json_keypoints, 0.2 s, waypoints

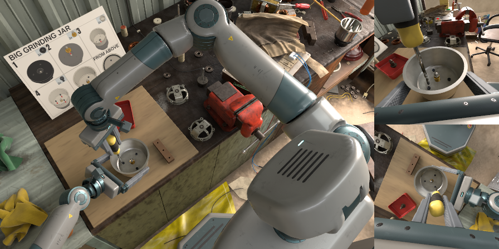R 552 111 227, 1 0 -100, -28 96 0, 32. L 540 76 70, 15 -85 -50, -99 -17 0, 122. Base. Camera 109 201 1080, 35 -33 -88, -68 -73 0
{"right": {"points": [550.8, 110.9, 346.7, 559.6, 86.2, 226.7, 544.8, 135.8, 226.6]}, "left": {"points": [522.4, 178.7, 129.9, 470.6, 64.0, 70.0, 610.0, 88.4, 70.1]}, "base": [0.0, 0.0, 0.000]}

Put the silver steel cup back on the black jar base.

{"right": {"points": [538.8, 111.3, 346.9, 547.8, 106.2, 227.0, 531.6, 117.9, 226.9]}, "left": {"points": [522.6, 178.6, 129.4, 475.5, 64.7, 69.6, 605.6, 87.5, 69.6]}, "base": [0.1, -0.1, 0.000]}
